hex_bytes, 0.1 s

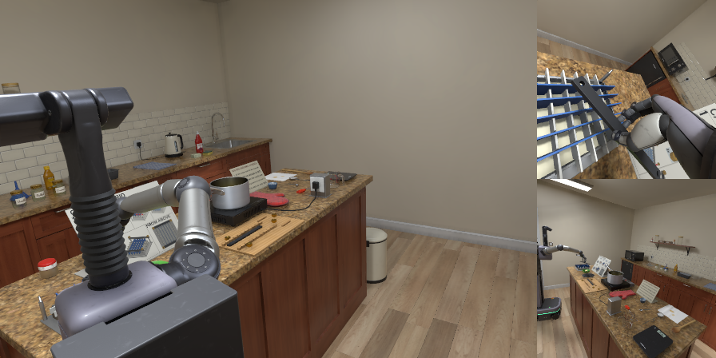R -567 516 1060, 0 100 -1, -100 0 8, 13, tips 13 26 105, 20 51 105, 6 52 106, -8 36 47. Base. Camera 657, -2 26 97, 100 8 0

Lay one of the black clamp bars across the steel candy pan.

8058007FD800800800FEC8008008008008008008008008008008008007C88C2833
